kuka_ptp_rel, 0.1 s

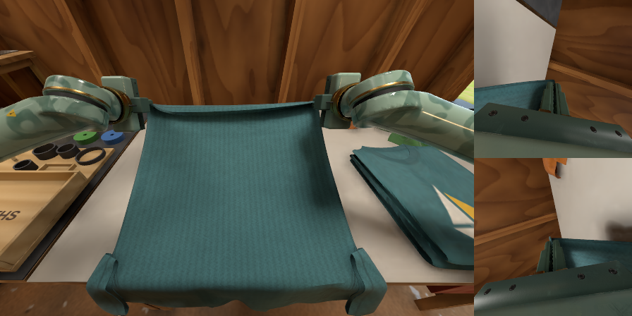R joints 100 51 -72 118 58 -89 4, 671 -222 1000, 91 1 -42, -42 0 -91, 3. L joints 99 56 -71 120 57 -84 2, 667 245 996, 91 -1 -41, 41 1 91, 3. Torso joints 166. Base. Head 0 43. Camera 232 0 1202, 73 0 -68, 0 -100 0

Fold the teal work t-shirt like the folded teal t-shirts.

R: PTP_REL {A1 0.01, A2 0.03, A3 0.01, A4 0.07, A5 0.03, A6 -0.04, A7 0.03}
R: GRIP(1.7)
L: PTP_REL {A1 0.02, A2 0.02, A3 0.01, A4 0.07, A5 0.03, A6 -0.06, A7 0.04}
L: GRIP(3.2)
SET_base({forward 6.5, left 0.0, turn_left 0.00})
